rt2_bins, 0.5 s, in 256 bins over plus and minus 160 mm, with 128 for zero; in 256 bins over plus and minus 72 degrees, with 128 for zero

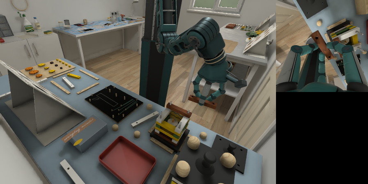R 431 230 174, 0 -1 -100, 15 -99 1, 26, tips 0 -20 152, 20 11 152, -18 10 151. Base. Camera 900 75 501, -80 -16 -58, -23 97 3

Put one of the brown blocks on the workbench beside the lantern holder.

0 113 147 42 128 128 132 236 128 128 128 128 128 128 129 128 128 128 128 128
